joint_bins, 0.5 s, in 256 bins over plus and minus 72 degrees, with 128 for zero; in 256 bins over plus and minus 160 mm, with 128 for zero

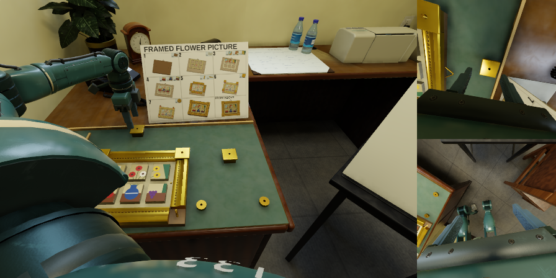R joints 116 50 -92 117 -68 98 -112, 373 -185 1047, 0 0 -100, 0 -100 0, 110. L joints 58 83 -66 72 89 -82 118, 387 613 836, -1 0 -100, 77 64 -1, 62. Torso joints 340. Base. Head 37 43. Camera 95 50 1273, 58 44 -68, 61 -80 0

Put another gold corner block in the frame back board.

128 128 128 128 128 128 128 255 128 125 128 124 127 129 127 144 128 128 128 128 128 128
